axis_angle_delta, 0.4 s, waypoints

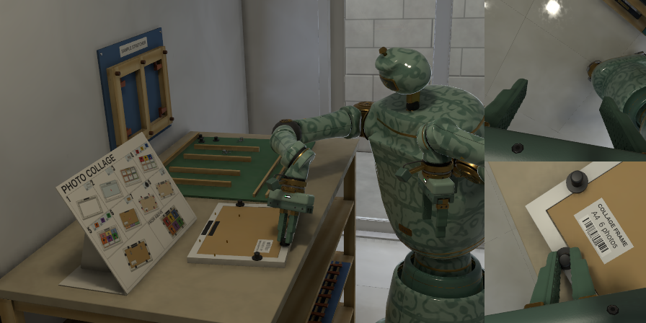R 638 83 39, 36 23 -91, 53 -85 0, 13. L 401 363 131, 1 0 -100, -42 -91 0, 86. Base. Camera 1357 1347 791, -41 -84 -35, -89 45 -6

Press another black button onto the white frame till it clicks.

right position: 0.0 0.0 -1.2; gripper: 0.0
left position: 0.0 0.0 0.0
base: 0.0 0.0 0.0
